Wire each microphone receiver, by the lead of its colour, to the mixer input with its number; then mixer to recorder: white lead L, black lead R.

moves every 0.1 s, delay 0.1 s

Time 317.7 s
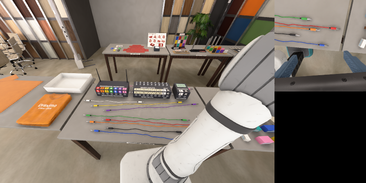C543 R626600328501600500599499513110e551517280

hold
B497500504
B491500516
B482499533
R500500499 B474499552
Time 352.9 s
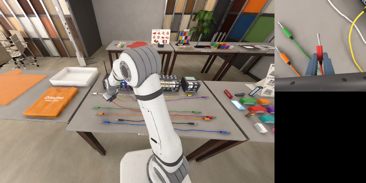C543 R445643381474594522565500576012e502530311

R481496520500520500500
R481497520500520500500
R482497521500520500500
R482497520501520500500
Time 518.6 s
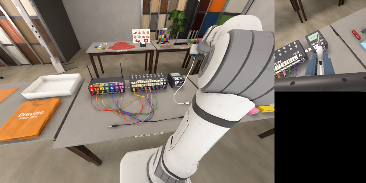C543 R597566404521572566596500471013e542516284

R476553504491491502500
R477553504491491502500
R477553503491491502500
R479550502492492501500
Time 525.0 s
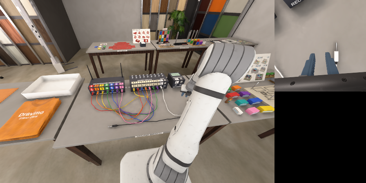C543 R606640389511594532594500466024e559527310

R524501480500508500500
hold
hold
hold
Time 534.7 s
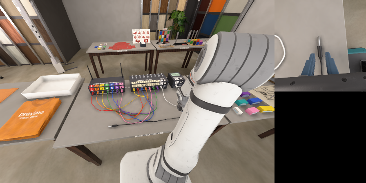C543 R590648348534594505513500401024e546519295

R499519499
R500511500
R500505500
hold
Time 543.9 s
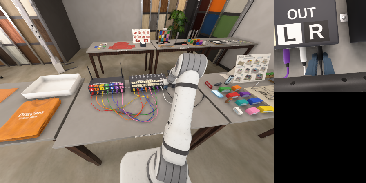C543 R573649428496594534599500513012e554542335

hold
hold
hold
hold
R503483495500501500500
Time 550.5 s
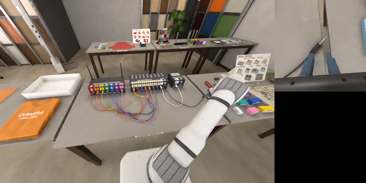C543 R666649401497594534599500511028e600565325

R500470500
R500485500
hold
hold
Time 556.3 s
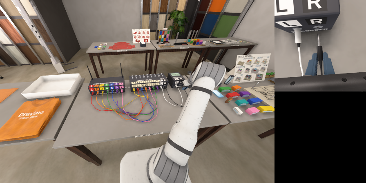C543 R618648423496594533599500513013e576552334

R499500510
R499500510
R499499512
R498500513
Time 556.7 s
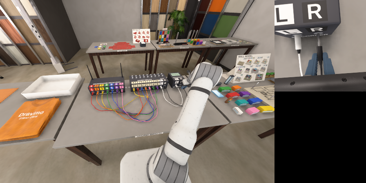C543 R618648428496594533599500513013e576555337

R498500515
R498500515
R498500516
R498501516
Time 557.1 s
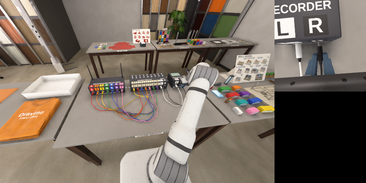C543 R617648432496595532599500514013e576558340

R498500515
R498500511
R498500511502500500500
hold
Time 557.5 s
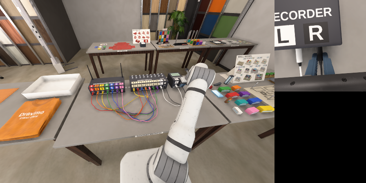C543 R617648435495595531599500513013e576561343

hold
R499500504
R500500499
R500500497
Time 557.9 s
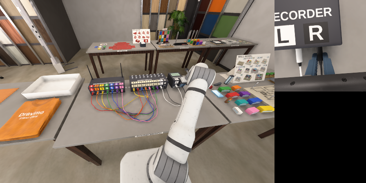C543 R617648434496595532599500513013e576560342

R500500497501500500511
hold
hold
hold
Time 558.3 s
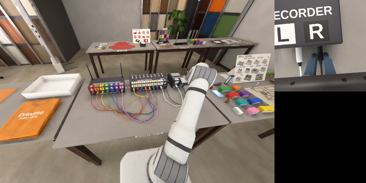C543 R617649434496594533599500513020e576559340

hold
hold
R501484496
R502469491500500500536
R502461484
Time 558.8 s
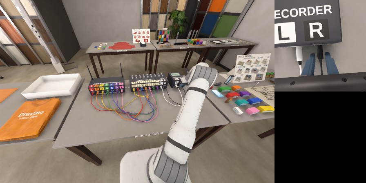C543 R617647433496594533599500513024e575558339

R503463479
R504464474
R504464470
R504465468
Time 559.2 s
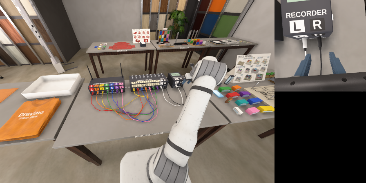C543 R618631425496594534599500513048e573547331

R504466468
R505466468
R504467471
R503479482
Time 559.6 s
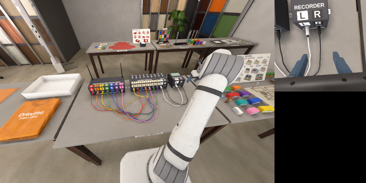C543 R620616411496594534599500513060e570536319

R501493493
R500501500
hold
hold
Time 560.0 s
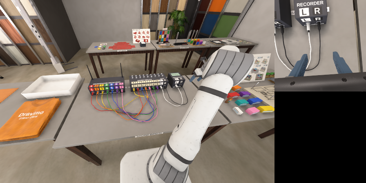C543 R620611406496594533599500513060e569533315

hold
hold
hold
hold
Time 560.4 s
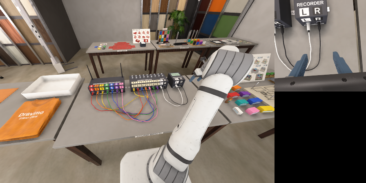C543 R620611406496594533599500513060e569534315

hold
hold
hold
hold
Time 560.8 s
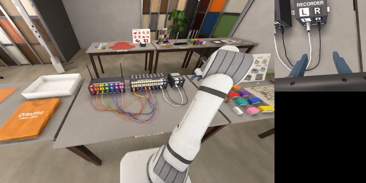C543 R620611406496594533599500513060e569534315

done
